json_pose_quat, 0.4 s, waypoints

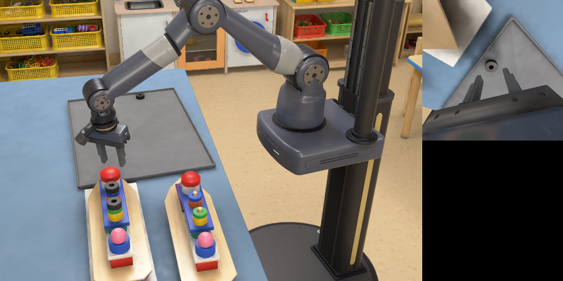R 627 -33 61, -10 -14 -99, 78 -63 1, 46. Base. Camera 794 1232 865, -29 -81 -51, -94 34 0
{"arm": {"position": [0.627, -0.033, 0.061], "rotation": [0.040, 0.898, 0.431, -0.076], "gripper": 0.046}, "base": [0.000, 0.000, 0.000]}

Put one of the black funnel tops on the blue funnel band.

{"arm": {"position": [0.627, -0.031, 0.020]}}
